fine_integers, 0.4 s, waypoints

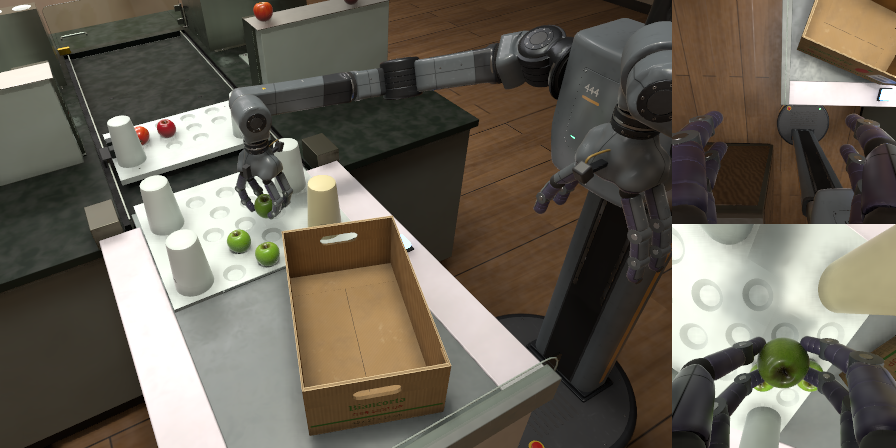R 705 -487 105, 0 0 -100, -50 87 0, 42, tips 23 -31 175, 22 30 175, -22 31 175, -22 -31 175. L 420 225 423, 0 0 -100, 0 -100 0, 151, tips 22 88 176, 22 -88 176, -22 -88 176, -22 88 176. Camera 1027 564 958, -34 -68 -65, -88 48 -4
70531,-48724,10506,-8100,30331,37,4175,2266,-3102,17478,2211,2994,17469,-2211,3118,17497,-2211,-3075,17493,42035,22532,42333,-31412,2,11,15130,2211,8761,17589,2211,-8766,17586,-2211,-8767,17586,-2211,8768,17585

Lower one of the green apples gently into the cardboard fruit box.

70391,-47686,17032,-8099,30332,40,2685,2222,-2260,17220,2211,1719,17113,-2211,1645,17059,-2211,-1731,17114,41999,22549,42344,-31416,7,3,15130,2211,8762,17588,2211,-8770,17584,-2211,-8770,17584,-2211,8770,17584
